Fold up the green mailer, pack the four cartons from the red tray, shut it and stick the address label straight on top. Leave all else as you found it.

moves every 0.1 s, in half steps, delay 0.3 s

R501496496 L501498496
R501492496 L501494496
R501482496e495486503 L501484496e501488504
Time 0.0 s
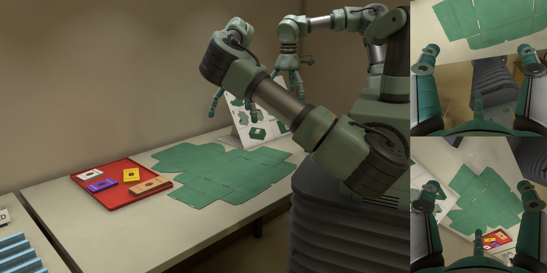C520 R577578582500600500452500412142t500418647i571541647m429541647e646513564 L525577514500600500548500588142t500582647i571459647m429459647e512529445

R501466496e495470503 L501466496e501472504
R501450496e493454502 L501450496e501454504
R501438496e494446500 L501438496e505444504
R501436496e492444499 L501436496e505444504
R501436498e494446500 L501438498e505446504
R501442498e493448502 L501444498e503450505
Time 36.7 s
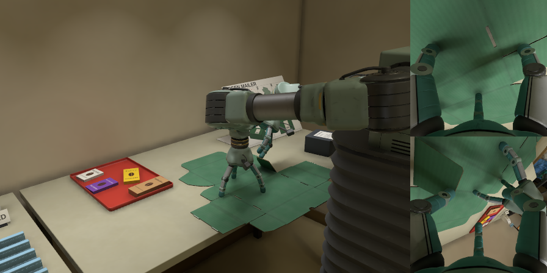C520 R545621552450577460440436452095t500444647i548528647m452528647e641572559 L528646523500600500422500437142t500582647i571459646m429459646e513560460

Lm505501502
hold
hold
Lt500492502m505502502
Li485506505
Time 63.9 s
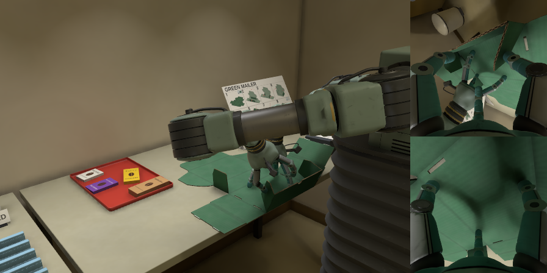C520 R557646529500600500466500406142t500418646i571541646m429541647e622570551 L555625499545581538438558448097t500557647i548472646m452472646e495562417

L523506488
L514490493
Rm506497502 L504470495
L486442498
Ri484494506 L464422498
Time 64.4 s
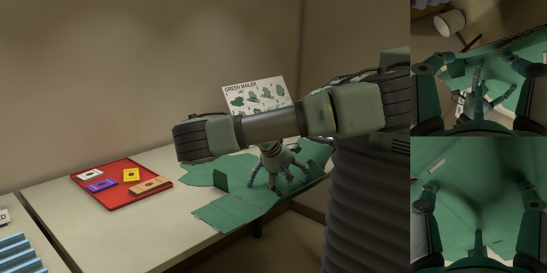C520 R557646529500600500466500406142t500418647i571541646m429541647e622570551 L564627497545581538438558448095t500555647i548472646m452472646e496566419

L445424487503500503500
Rt500506502 L432442468505500507500t500501500
L434480433507498514500
L440514404510498522500
Ri484495505 L449540382512498526500
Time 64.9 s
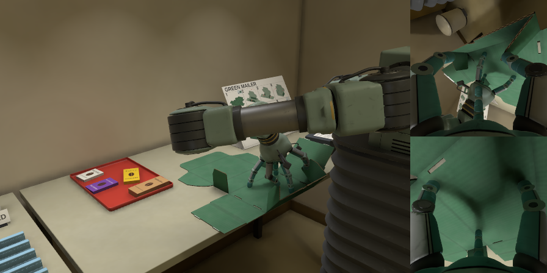C520 R557646529500600500466500406142t500418647i571541647m429541646e622570551 L561618496545581538438559448095t500555647i548472646m452472646e494557416

L454554376513500527500
L457568384515500526500
Ri484495504 L462580396516500527500
Rm506497503 L467590419516498530500
Rt500506502 L474594435517494533500
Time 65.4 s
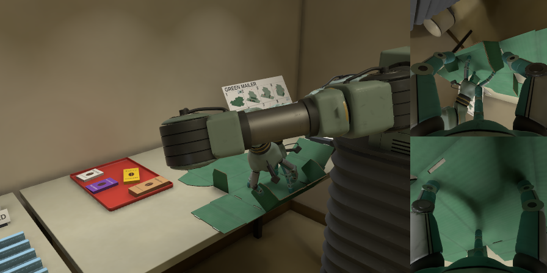C520 R557646529500600500466500406142t500418647i571541647m429541646e622570551 L547618476532583545430553452095t500556647i548472646m452472646e495556389

L481596452517492538500
L484594463517490541500
L487590475518488544500
L489590488519486545500e529590503
L494590500523484546500e535604514
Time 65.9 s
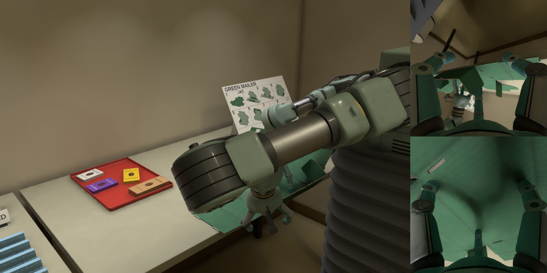C520 R557646529500600500467500406142t500417646i571541646m429541647e622571551 L539638458512582556420541456095t500556647i548472646m452472646e503563368

Rm507498502 L497586510525484545500
L496576517526484543500
L488558526523488535500
L479540537518492526500
Ri484495505 L472518545513494519500
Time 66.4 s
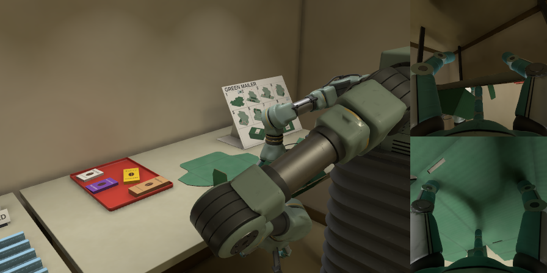C520 R557646529500600500467500406142t500417646i571541646m429541647e622571551 L536658456480572567415521452095t500556647i548472646m452472646e510582368

L472502542510496513500
Rm507498503 L478476529502500501500
L484454515492506488500
L493432508485512477500
L505420507484514470500e449414498
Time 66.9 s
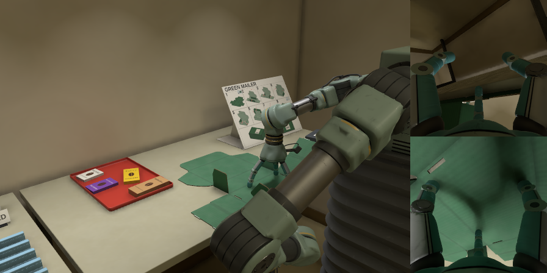C520 R557646529500600500466500406142t500418646i571541646m429541646e622571551 L531666463463557573415511448095t500556647i548472646m452472646e516596373

L518416513483514467500m495500500
L530420520483512467500m494500500
Ri485494505 L542430528483512467500m493500500
Rm508499503 L548440533483512467500m494499499
L548454533485512469500m494498499
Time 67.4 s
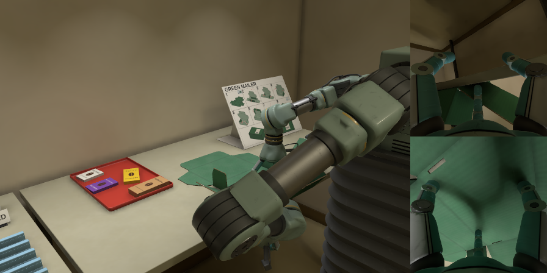C520 R557646529500600500466500406142t500418647i570542647m428541646e622571551 L530654465477567570414519453093t500556647i548472646m456473647e508583373

L546466532486510470500m496497499
Ri486494505 L537480524490508475500m497496499
L527488515492506482500
Rt500505502i486493505 L512498495498502499500m499495500
L499500473505498512500
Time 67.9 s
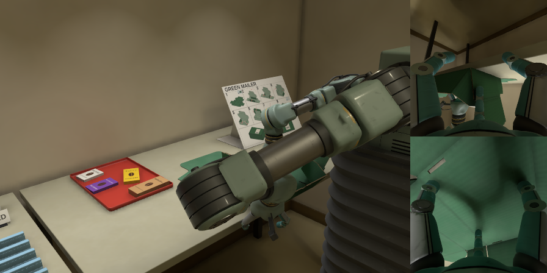C520 R557646529500600500466500406142t500418647i570542647m429541647e622570551 L540643471499578563417534457096t500556647i548472646m449474646e502575380

L490494447506500508500m501495500
L483482430502506494500m502496500
L485468419494510479500m502497500
L488458419488512471500m502499500
L494462442490508475500m501502500
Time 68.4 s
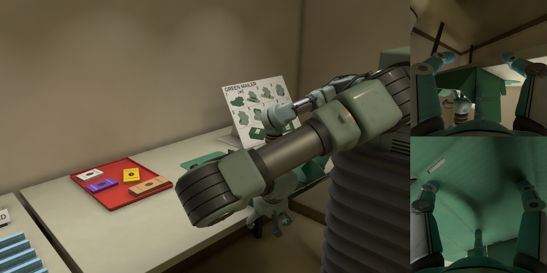C520 R557646529500600500466500406142t500418647i571541647m429541647e622570551 L542642470502579562417536457098t500556647i548472646m448472646e502574378

L498476472495504485500
Lm501502500
Ri487494505
Rm508500502
hold
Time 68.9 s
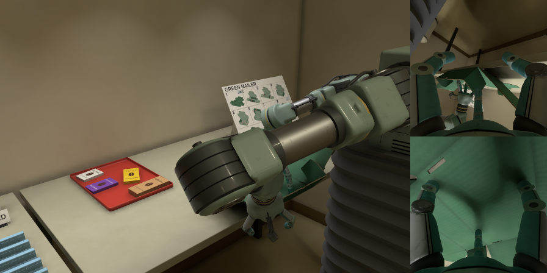C520 R557646529500600500466500406142t500417647i571541647m429541647e622571551 L540635454518580558421546460097t500556647i548472646m451471646e504558363

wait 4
L529502504485504490500t500494500i493504500m507505500
Ri487493504 L556506506472508481500t500489500i489506500m511507500
L576506513454510477500i489506500m511507500e458522607
L581506519446508480500t500489500i489506500m510506500e456524647
L578506538446502496500t500489500i490506500m510506500e456526689
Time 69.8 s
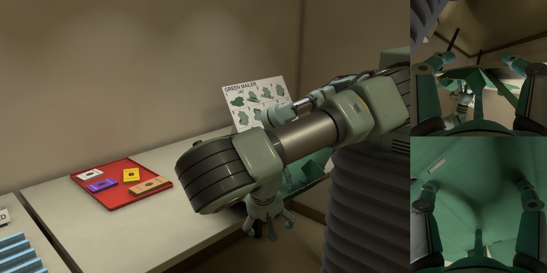C520 R557646529500600500466500406142t500418647i571541647m429541646e622570551 L541635454519581556421547460093t500554647i547473646m453472646e504558363

L575506557450498512500t500488500i490506500m510506500e470528725
R507520498i487494504m508499503 L571506574465492528500t500497499i496502499m504502499
R506518500 L562504585482490537500t500489497i486508496m514508496
R498516509 L533502581503488537500t500498500i498501500m501501500
R489516519500496500500 L500498571518490531500t500490498i489506497m510506497
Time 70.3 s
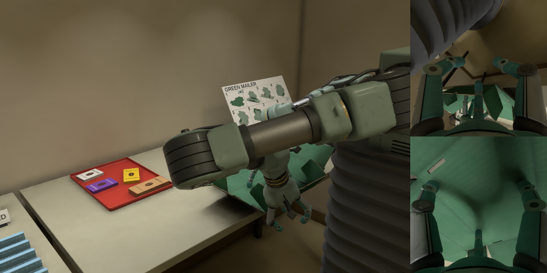C520 R557646529500600500465500406142t500417647i571541647m429541646e622571551 L557638459529593524424538447055t500536647i531482647m469482646e495564395

R480516530 L472496563529492525500t500501501i504498502m496498502
R473516535 L460494558530494520500t500502501
R472518536500496500500t500503501 L459494560527496518500m493496503
R476518534i488494505m505496503 L460494558520496514500m495497502
R486518525m504495503 L463494558515498513500
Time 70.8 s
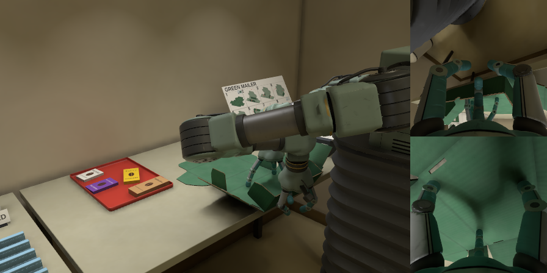C520 R555646532500600500466500406142t500419647i570541647m431543647e620570550 L562638475504597525422519441034t500527645i521488644m479488644e499568428

Rt500502501i489494505 L468494552512498510500m497499501
Ri489494504m503494502 L475494542509498508500
R503518505 L482496530
Rt500501500m503493501 L487496521
Rm503494501 L492494512
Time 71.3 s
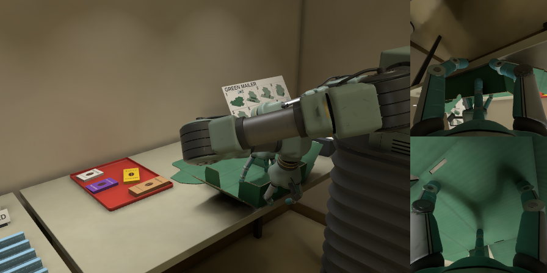C520 R550646537500600500468500405142t500419647i570541647m431544647e617571548 L553637488493592540421519442046t500531646i527485647m473484647e499569428

Ri492495503 L501480496
Rt500502501 L507460480m492497501
Ri493495502m504496502 L504434471494500498500
Ri494496502 L495416475490500497500m495499500
Rt500503501 L480400486487498497500
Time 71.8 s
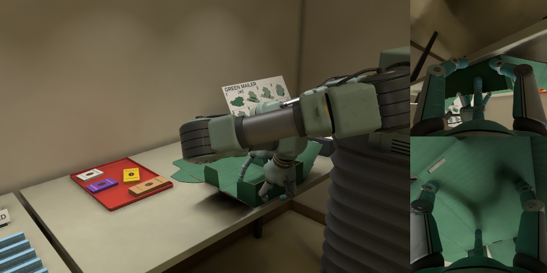C520 R550646537501600499468499405142t500417646i568540648m429540646e617571548 L551636491492590542421519442043t500531646i527485647m477485647e499569428

Ri495496502m504497502 L467396498487498497500m501501499
L447424525490498499500m504501499
Ri496496502 L429464555
Ri496496502 L416494576496498502500
Rt500504501i497497502 L411506582497498503500
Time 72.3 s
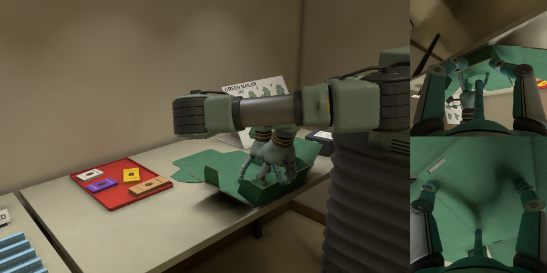C520 R550646537501600499468499405142t500417646i568540647m429540646e617571548 L548619487493593537422517440048t500531646i527485647m469483647e495552427

Rt500504502 L413508583
Ri497497502 L413508583499500504500
Rt500504502 L414510585497500503500
Rt500504502i498497502 L417514587497498503500
Ri498497501m503497502 L419518588497498503500
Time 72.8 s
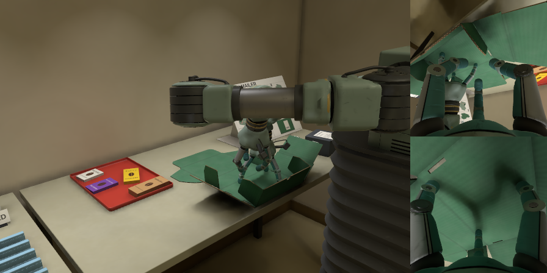C520 R550646537500600499468499405142t500418646i569540647m429541646e617571548 L533615499492594533422515439046t500531646i527485647m473484646e495547426

L422522588499498504500
Rt500504501i499497500 L422522591499498504500
Rt500503501 L427520585499498504500
Ri499498501 L449514559
Rt500503501m502497502 L474506530500500503500
